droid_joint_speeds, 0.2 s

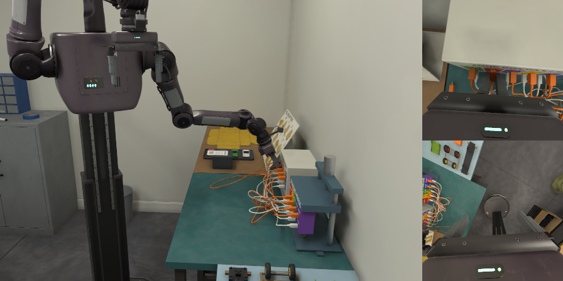R joints 161 -5 -137 92 -27 69 -162, 442 37 591, 0 0 -100, 0 -100 0, 110. L joints -21 21 74 72 -44 -45 35, 154 758 124, 25 42 -87, 86 -51 0, 13. Torso joints 920. Base. Camera 1366 -211 706, -85 44 -29, 45 89 0

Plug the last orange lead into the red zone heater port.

[0.00, 0.01, 0.00, 0.01, 0.00, 0.00, 0.00, 0.00, -0.01, -0.02, 0.00, 0.02, 0.01, 0.02, 0.00, 0.77, 0.000, 0.000, 0.000, 0.00]
